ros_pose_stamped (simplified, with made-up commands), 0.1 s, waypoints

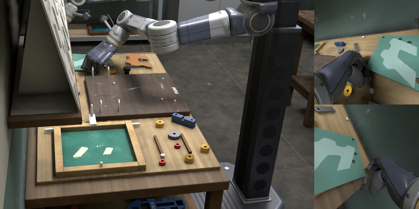R 713 -265 27, 8 -8 -99, 82 57 2, 15, tips 17 25 106, 17 68 108, 6 44 74, -10 41 66, -22 39 59. L 577 -77 10, 17 -21 -96, -82 -57 -2, 1, tips 18 -35 102, 19 -60 103, 6 -43 72, -10 -40 63, -21 -39 57. Base. Camera 730 1571 727, -22 -86 -46, -97 22 5
right_pose: {position: {x: 0.7126, y: -0.2652, z: 0.0268}, orientation: {x: 0.465, y: 0.884, z: -0.018, w: 0.052}}
right_gripper: {position: 0.0155}
right_thumb: {thumb_x: 0.0169, thumb_y: 0.0255, thumb_z: 0.1061}
right_index: {index_x: 0.0173, index_y: 0.0682, index_z: 0.1078}
right_middle: {middle_x: 0.0064, middle_y: 0.0437, middle_z: 0.0744}
right_ring: {ring_x: -0.0100, ring_y: 0.0407, ring_z: 0.0656}
right_little: {little_x: -0.0218, little_y: 0.0395, little_z: 0.0593}
left_pose: {position: {x: 0.5770, y: -0.0773, z: 0.0095}, orientation: {x: 0.876, y: -0.463, z: 0.125, w: 0.057}}
left_gripper: {position: 0.0013}
left_thumb: {thumb_x: 0.0178, thumb_y: -0.0353, thumb_z: 0.1025}
left_index: {index_x: 0.0190, index_y: -0.0597, index_z: 0.1034}
left_middle: {middle_x: 0.0064, middle_y: -0.0435, middle_z: 0.0717}
left_ring: {ring_x: -0.0096, ring_y: -0.0399, ring_z: 0.0635}
left_little: {little_x: -0.0208, little_y: -0.0393, little_z: 0.0572}
base: {forward: 0.0000, left: 0.0000, turn_left: 0.000}

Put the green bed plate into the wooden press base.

right_pose: {position: {x: 0.7135, y: -0.2658, z: 0.0262}, orientation: {x: 0.465, y: 0.884, z: -0.018, w: 0.052}}
right_gripper: {position: 0.0145}
right_thumb: {thumb_x: 0.0169, thumb_y: 0.0262, thumb_z: 0.1060}
right_index: {index_x: 0.0174, index_y: 0.0679, index_z: 0.1071}
right_middle: {middle_x: 0.0064, middle_y: 0.0437, middle_z: 0.0748}
right_ring: {ring_x: -0.0100, ring_y: 0.0406, ring_z: 0.0657}
right_little: {little_x: -0.0215, little_y: 0.0395, little_z: 0.0594}
left_pose: {position: {x: 0.5768, y: -0.0783, z: 0.0092}, orientation: {x: 0.874, y: -0.463, z: 0.131, w: 0.062}}
left_gripper: {position: 0.0160}
left_thumb: {thumb_x: 0.0175, thumb_y: -0.0244, thumb_z: 0.1066}
left_index: {index_x: 0.0167, index_y: -0.0687, index_z: 0.1074}
left_middle: {middle_x: 0.0063, middle_y: -0.0435, middle_z: 0.0742}
left_ring: {ring_x: -0.0104, ring_y: -0.0401, ring_z: 0.0659}
left_little: {little_x: -0.0209, little_y: -0.0396, little_z: 0.0597}
base: {forward: -0.0003, left: 0.0003, turn_left: 0.000}
